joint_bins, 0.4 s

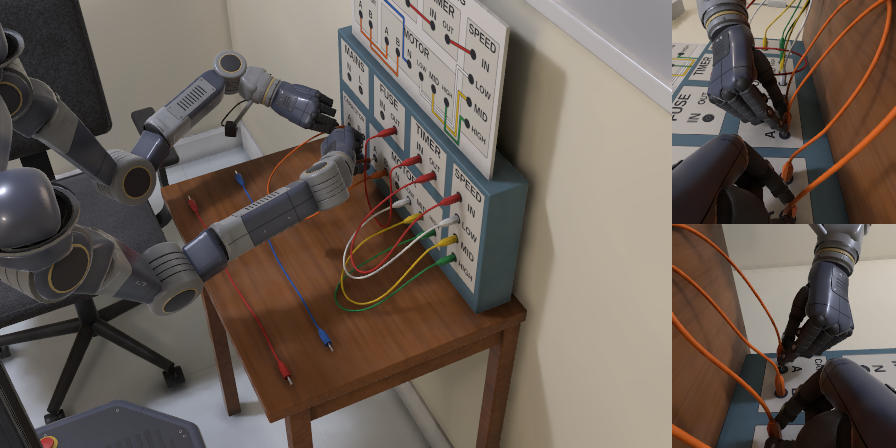R joints -33 43 29 57 38 -50 -115, 671 103 75, 75 21 -63, -5 96 26, 1, tips 16 36 125, 16 58 126, 6 45 62, -10 43 56, -22 42 51. L joints 4 35 24 67 52 -73 -125, 668 222 72, 78 -6 -62, -13 96 -26, 0, tips 8 -37 124, 16 -58 126, 6 -45 62, -10 -43 56, -22 -42 51. Torso joints 527. Base. Camera 137 -1064 1120, 27 67 -69, 91 -41 -3

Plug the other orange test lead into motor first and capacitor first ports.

130 131 128 123 129 129 126 0 129 132 126 129 124 126 128 128 128 128 128 128 128 128 128 141 144 126 98 140 106 97 0 126 122 124 129 134 125 128 128 128 128 128 128 128 128 128 128 128 128 128
